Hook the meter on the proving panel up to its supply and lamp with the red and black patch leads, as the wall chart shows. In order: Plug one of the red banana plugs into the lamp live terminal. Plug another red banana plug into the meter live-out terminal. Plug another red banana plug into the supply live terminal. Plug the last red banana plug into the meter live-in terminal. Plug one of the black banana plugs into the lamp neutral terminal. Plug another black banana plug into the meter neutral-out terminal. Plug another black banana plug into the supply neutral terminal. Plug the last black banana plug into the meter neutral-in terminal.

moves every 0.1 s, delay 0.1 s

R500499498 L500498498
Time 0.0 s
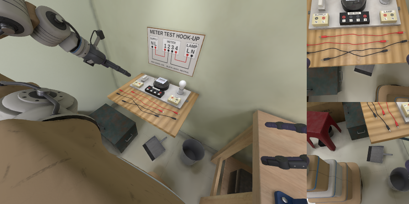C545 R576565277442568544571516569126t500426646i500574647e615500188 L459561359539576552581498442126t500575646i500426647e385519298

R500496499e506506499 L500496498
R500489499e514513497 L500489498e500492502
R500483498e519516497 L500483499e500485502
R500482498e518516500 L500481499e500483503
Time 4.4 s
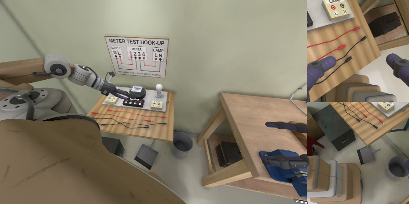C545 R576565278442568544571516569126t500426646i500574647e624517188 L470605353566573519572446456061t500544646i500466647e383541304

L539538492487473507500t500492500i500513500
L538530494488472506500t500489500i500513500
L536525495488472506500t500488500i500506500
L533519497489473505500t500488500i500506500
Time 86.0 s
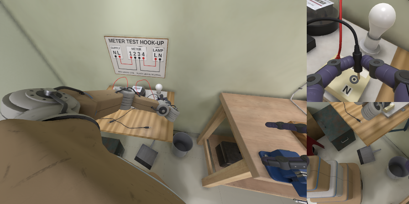C545 R576565277442568544571516569126t500426646i500574647e624517187 L513637388477535591592477532005t500511645i500489645e467583335

L499497501514515516500
L498501499512513513500
L498504498510511509500
L499509498507507505500
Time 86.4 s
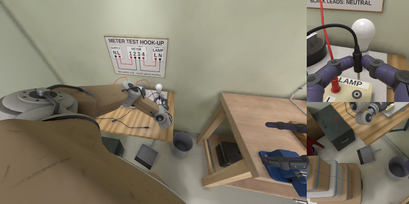C545 R576565277442568544571516569126t500426646i500574647e624517187 L514636389493510599600496508005t500511645i500489645e473579336

L499513499503503502500
L499510499
L499503499500500500500
hold
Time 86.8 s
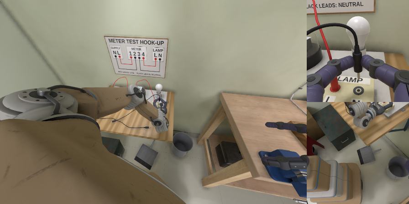C545 R576565277442568544571516569126t500426646i500574647e624517188 L514640389499504600600500501005t500511645i500489645e476582333

hold
hold
hold
L498505500501500501500
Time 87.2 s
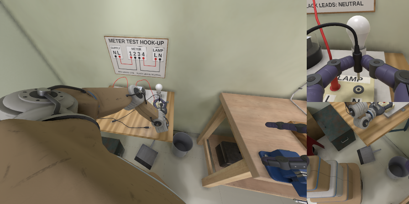C545 R576565277442568544571516569126t500426646i500574647e624517188 L514640389499504600600500501005t500511645i500489645e476582333

L498511500
L499512499
L499509499
L499508499
